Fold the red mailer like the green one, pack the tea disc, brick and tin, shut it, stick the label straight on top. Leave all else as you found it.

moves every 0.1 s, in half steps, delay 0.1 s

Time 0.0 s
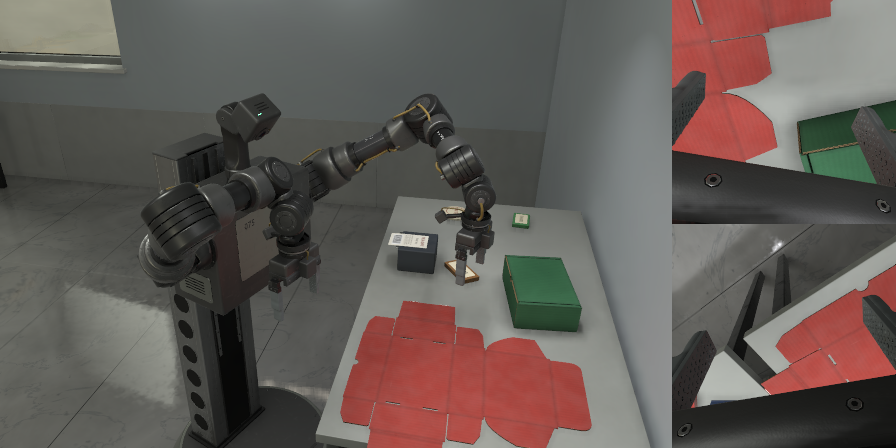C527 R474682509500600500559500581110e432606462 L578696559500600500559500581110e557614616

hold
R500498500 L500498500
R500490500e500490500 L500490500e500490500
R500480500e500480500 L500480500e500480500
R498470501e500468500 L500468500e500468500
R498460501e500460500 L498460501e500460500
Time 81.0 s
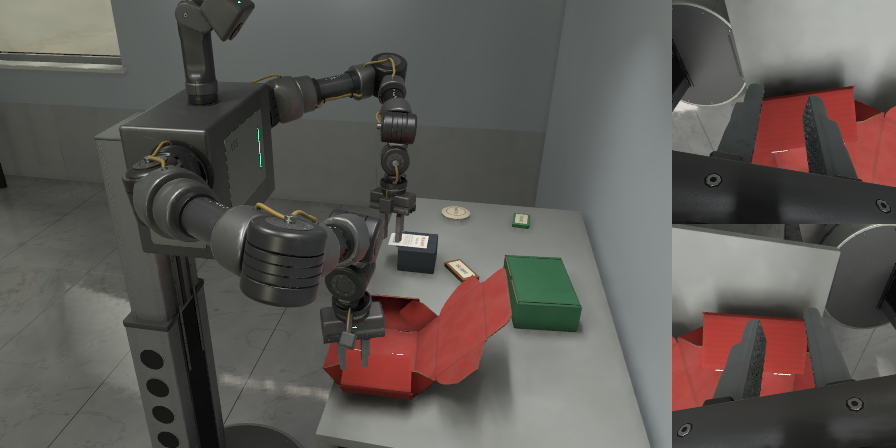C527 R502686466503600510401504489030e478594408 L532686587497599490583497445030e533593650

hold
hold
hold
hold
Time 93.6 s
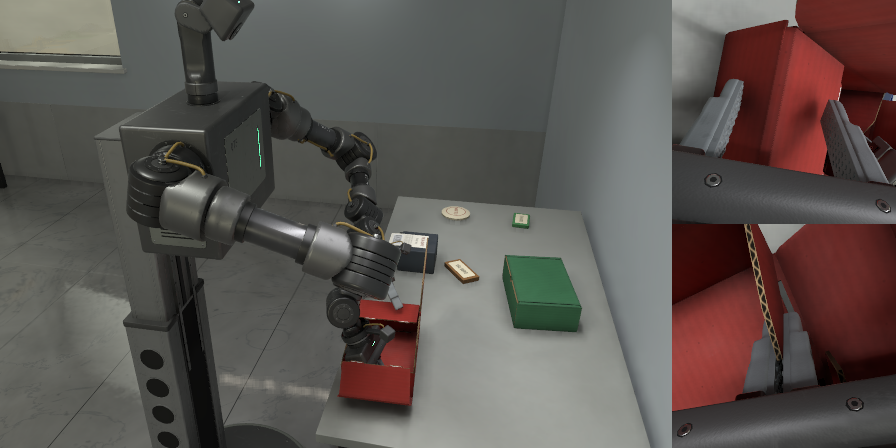C527 R523731497545587480459500409002e508631465 L534717548538566435485436425059e513653656

L497530495544500492500
L498524496544500492490
L501522502544500492500
L500522500544502492489
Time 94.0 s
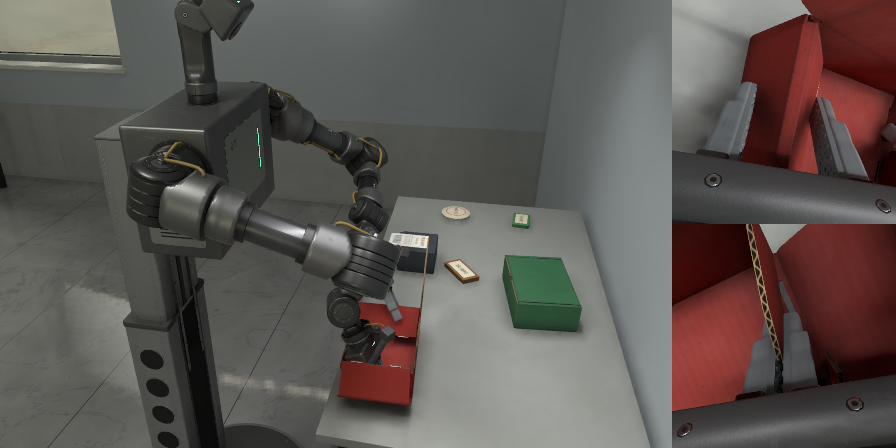C527 R523731497545587479459499409002e508631465 L534721548542578454482457411041e519652647

L502522504545500491500
L502522504544500492497e527516372
L502520504542500493500e523510365
L501518502538500495500e530480357
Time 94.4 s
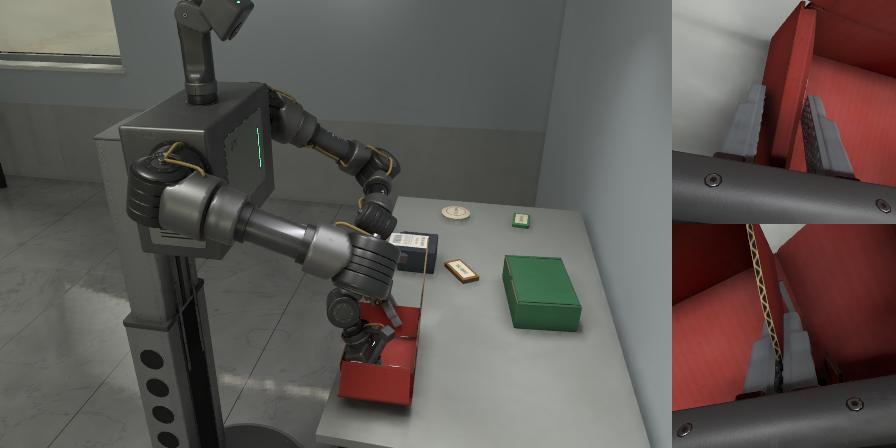C527 R523731497545587479459499409002e508631465 L534725549547585478480486403028e526654627

L501512502534500495496e543432343
L507506512523498497500e539422386
L507502517512498498475e526444443
L505500518e510474485
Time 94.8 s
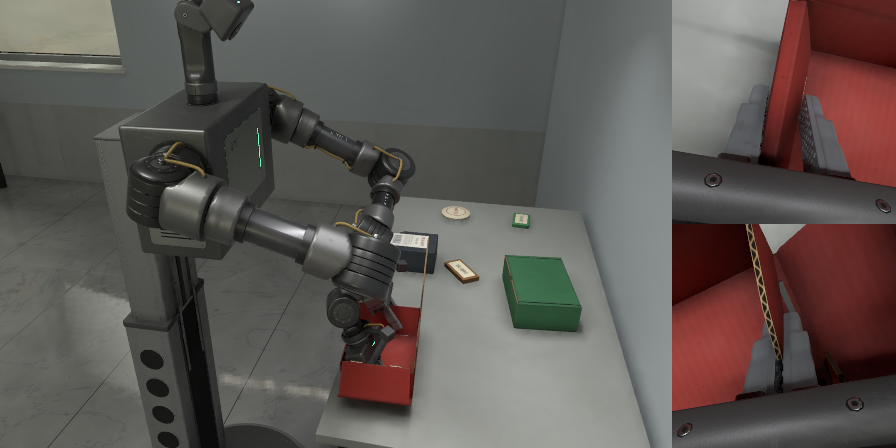C527 R523731496545587479459499409002e508631465 L535727550550586494479505402019e532645602

hold
hold
hold
L502510504501498502500
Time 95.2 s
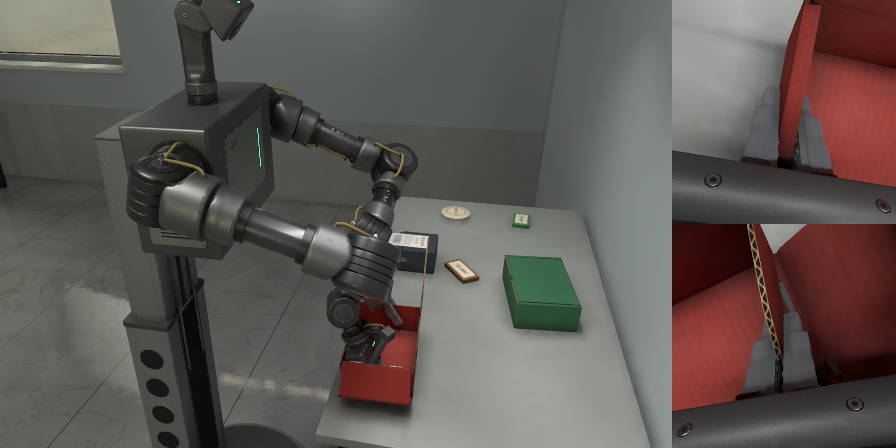C527 R523731497545587480459500409002e507631464 L535726551550586492479503402009e534641601

L502514504495498503500
L502514504495498503500
hold
L502508504
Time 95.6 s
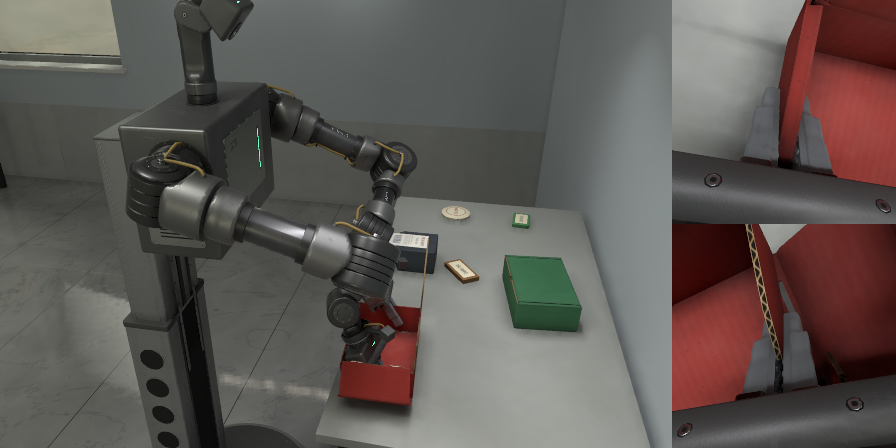C527 R523731497545587479459499409002e508631465 L535727551549586490479500402008e534642605

hold
hold
L502518504498498501507
L502528504
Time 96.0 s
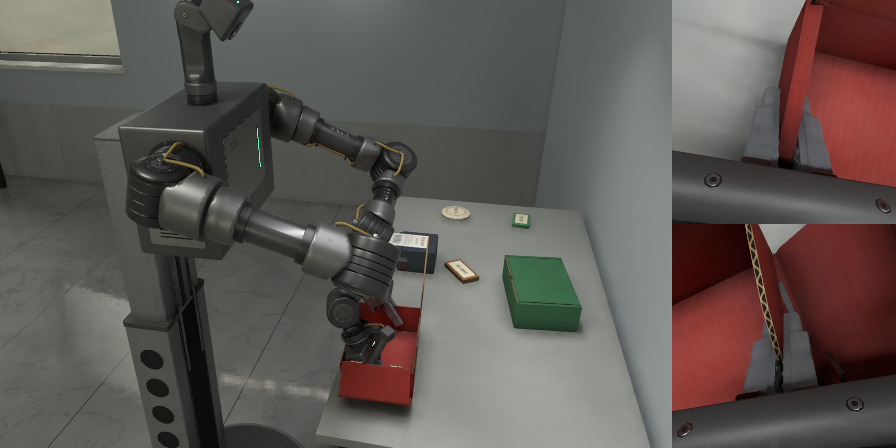C527 R523731497545587479459499409002e508631465 L535727551549586490479500402008e534642605

L502538504501498502507
L502540504501500502507
L505536504499500498507
hold
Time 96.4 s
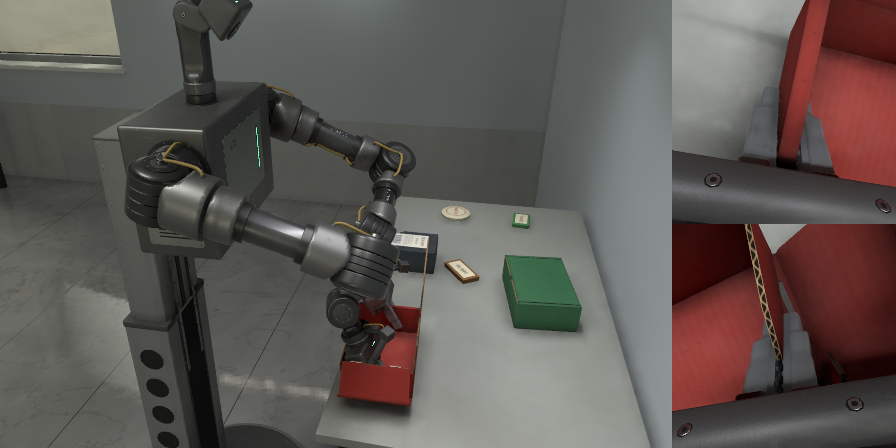C527 R523731497545587479459499409002e508631465 L534729551546588491480500402010e534642606

hold
L508528502
hold
hold
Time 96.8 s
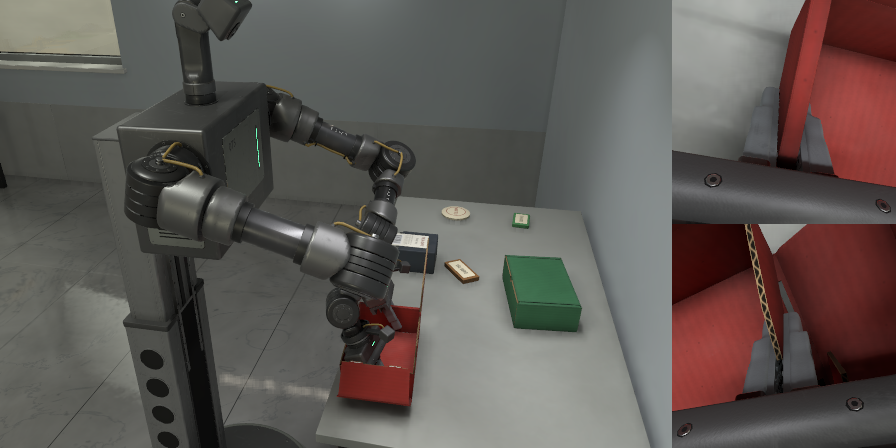C527 R523731497545587479459499409002e508631465 L534729551545589490479500402009e534642607

L508528502499498489519
hold
hold
hold
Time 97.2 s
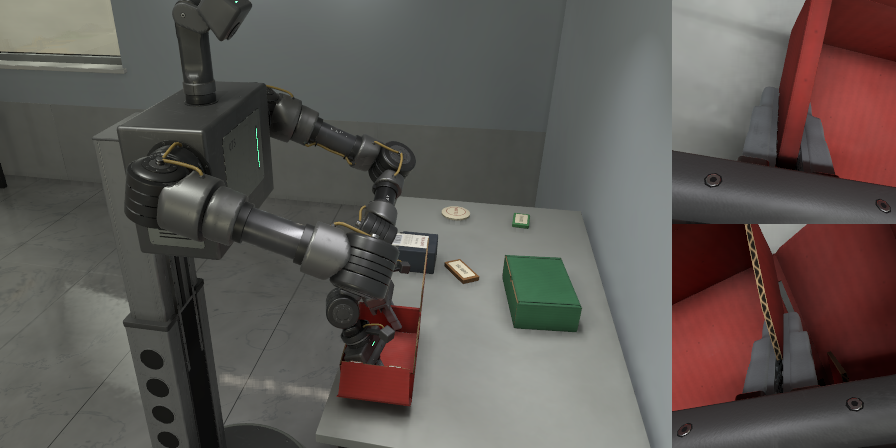C527 R522731497545587480459499409002e508631465 L534730551545589491480500402017e534642607

hold
hold
L509518504
L509502504
L508488502e501498490
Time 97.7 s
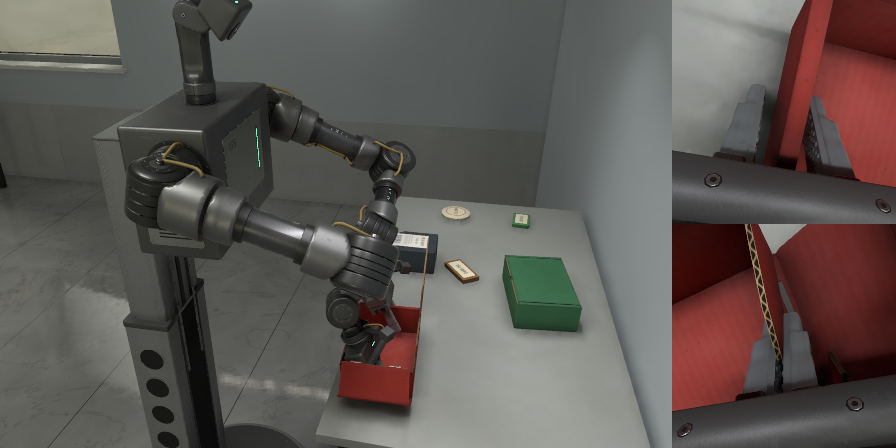C527 R522731497545587480459499409002e508631465 L534730551544589491480500402028e534642607

L507476501e510478476
L504474500e512472475
L501484502e508482485
L501494502
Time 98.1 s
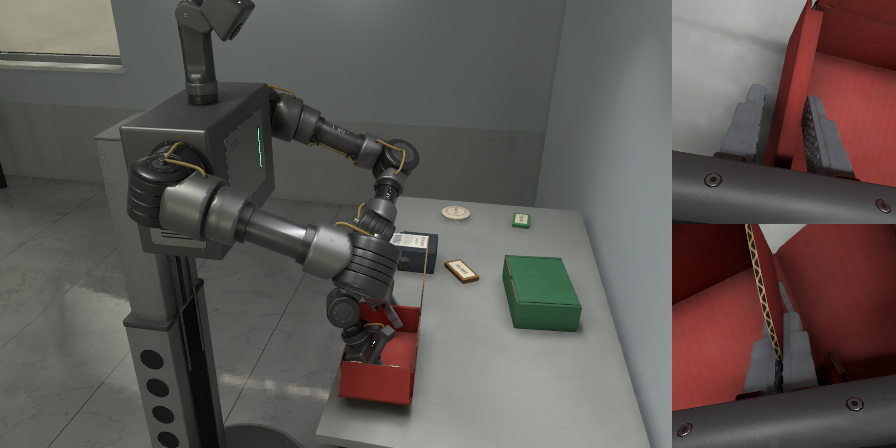C527 R523731497545587480460499408002e508631465 L535726552548587490480500402028e535639604

hold
hold
R502504499500500496517
hold
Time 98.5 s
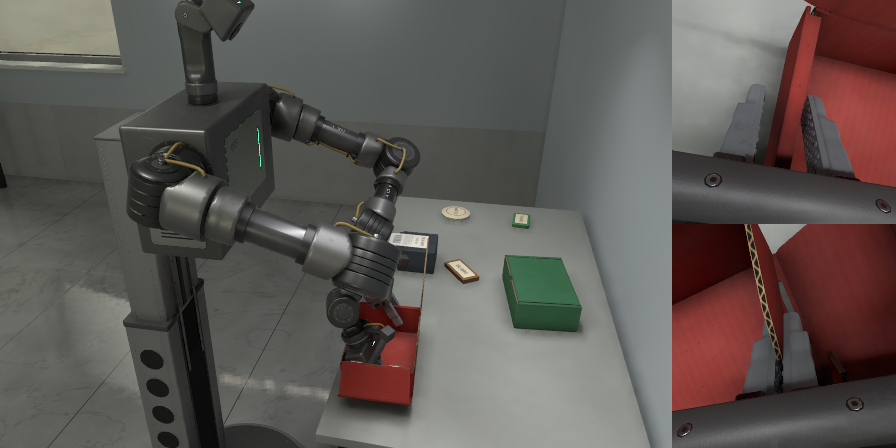C527 R523731497545587480460499408002e508631465 L535725552549587490480500402028e536638603

hold
hold
R500498500
R500466500
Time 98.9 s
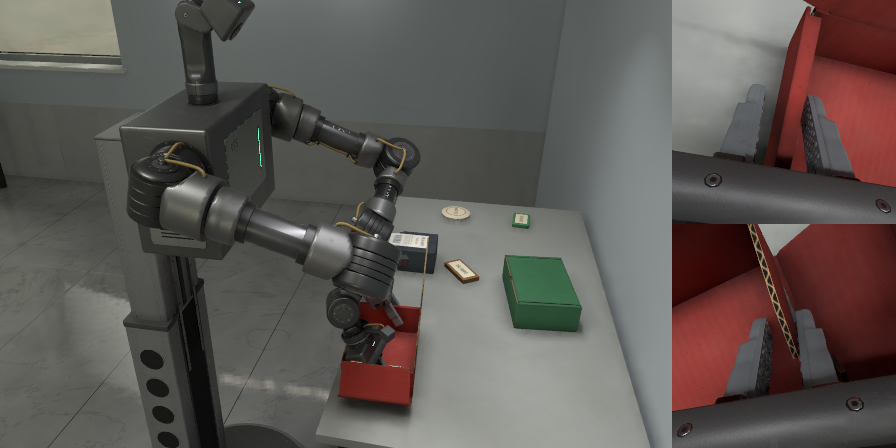C527 R523731497546587480460500408019e508631465 L535725552549587490480500402028e536638603

R500432500501500497500
R498406501506500499500e521416498
R493404499514500504500e518394479
R485404497528498510500e495402407
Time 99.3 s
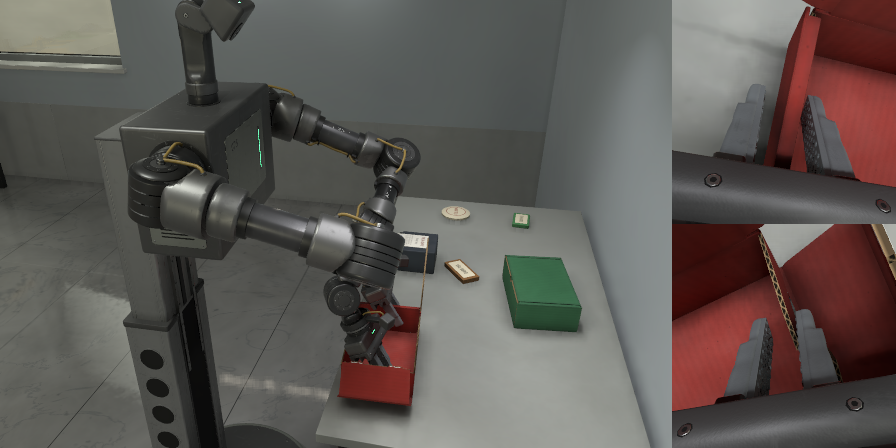C527 R523720497546587481460501408019e510624465 L535725552549587490480500402028e536638603

R478406493544496515540e456428330
R471414479556494511540
R467428463559492504540
R462452443554492491540e319524270
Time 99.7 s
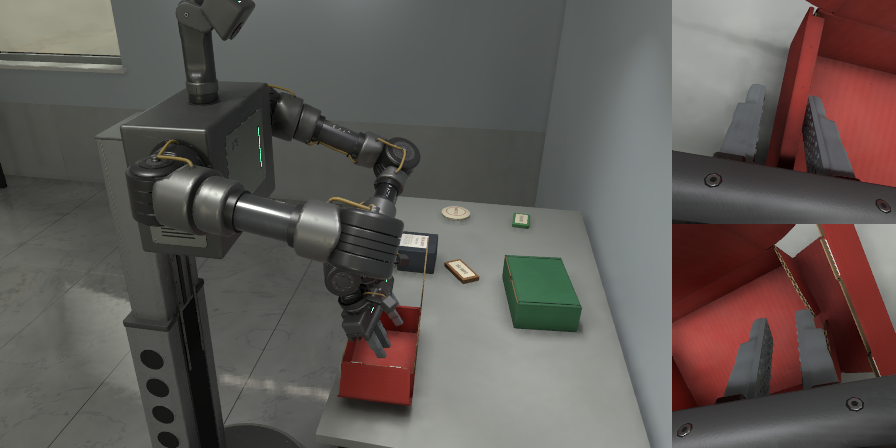C527 R519702496540592504461521410025e503609440 L535725552549587490480500402028e535638603

R463474427546492480540e279554296
R465494423542494473540e253578336
R471506425545496469532e253576383
R494530451548496463500e313576439
